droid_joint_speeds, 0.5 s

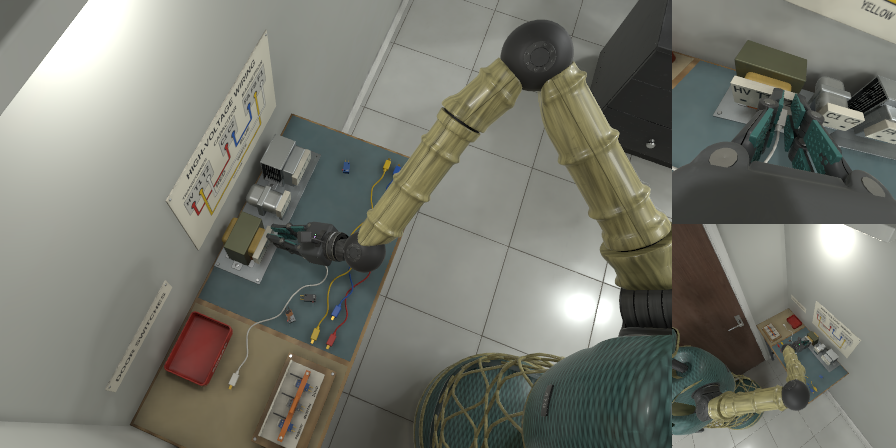R joints 124 31 36 119 27 56 122, 828 -152 79, 86 -2 -51, -3 -100 -1, 13. Torso joints 583. Camera 594 211 1229, 10 -36 -93, -94 -35 3

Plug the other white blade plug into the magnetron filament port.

[0.00, 0.01, 0.00, 0.04, -0.02, 0.04, 0.01, 0.75, 0.000]
